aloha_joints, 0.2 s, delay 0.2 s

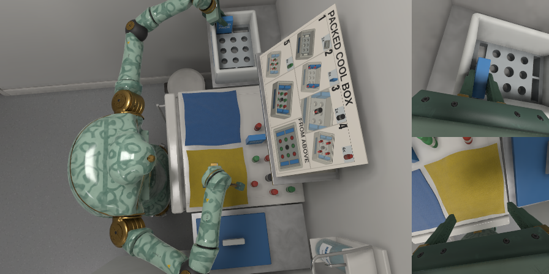R joints 142 28 -93 106 -97 115 -140, 458 -88 163, 0 0 -100, 0 -100 0, 110. L joints 134 88 -93 79 -117 95 -35, 543 628 128, 55 1 -84, 3 -100 1, 24. Torso joints 153. Base. Camera 423 -138 1277, 1 21 -98, 100 -5 0
[2.339, 1.532, -1.628, 1.377, -2.047, 1.657, -0.619, 0.22, 2.472, 0.492, -1.627, 1.851, -1.685, 2.012, -2.445, 1.00, 0.153, 0.000, 0.000, 0.000]

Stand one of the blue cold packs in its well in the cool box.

[2.327, 1.538, -1.632, 1.383, -2.035, 1.635, -0.610, 0.00, 2.472, 0.492, -1.627, 1.852, -1.685, 2.012, -2.445, 1.00, 0.154, 0.000, 0.000, 0.000]
